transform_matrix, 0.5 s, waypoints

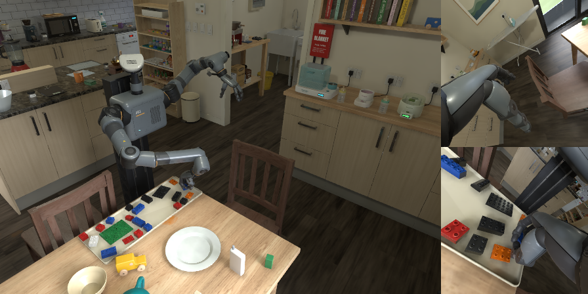R 482 -62 41, 0 0 -100, -100 -2 0, 0, tips 15 41 107, 24 51 109, 6 44 72, -13 40 64. L 432 378 432, 1 0 -100, -97 -26 -1, 96, tips 17 13 122, 29 -106 123, 6 -107 125, -18 -107 121. Base. Camera 1451 -943 1106, -54 66 -52, 77 64 0
right matrix: 0.023 -1.000 0.002 0.482 -1.000 -0.023 0.005 -0.062 -0.005 -0.002 -1.000 0.041; gripper: 0.000; thumb: 0.015 0.041 0.107; index: 0.024 0.051 0.109; middle: 0.006 0.044 0.072; ring: -0.013 0.040 0.064
left matrix: 0.255 -0.967 0.009 0.432 -0.967 -0.255 0.003 0.378 0.000 -0.010 -1.000 0.432; gripper: 0.096; thumb: 0.017 0.013 0.122; index: 0.029 -0.106 0.123; middle: 0.006 -0.107 0.125; ring: -0.018 -0.107 0.121
base: 0.000 0.000 0.000

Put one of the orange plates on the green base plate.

right matrix: 0.075 -0.997 0.003 0.479 -0.997 -0.075 0.004 -0.051 -0.004 -0.004 -1.000 0.064; gripper: 0.029; thumb: 0.017 0.015 0.109; index: 0.027 0.079 0.109; middle: 0.006 0.044 0.074; ring: -0.013 0.040 0.065
left matrix: 0.256 -0.967 0.003 0.432 -0.967 -0.256 0.000 0.378 0.001 -0.003 -1.000 0.432
